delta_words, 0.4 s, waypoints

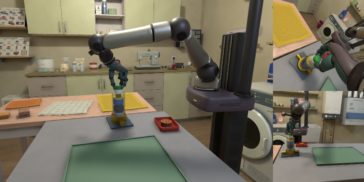R -94 173 866, 0 100 1, 73 -1 68, 24, tips 15 27 124, 24 67 125, 6 66 125, -10 43 56, -22 42 51. Base. Camera 1187, 0 22 97, 100 0 0

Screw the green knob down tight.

R right 0 ccw 25 open 9t500494500i500506500m500506500r500500500l501499501 B500500500
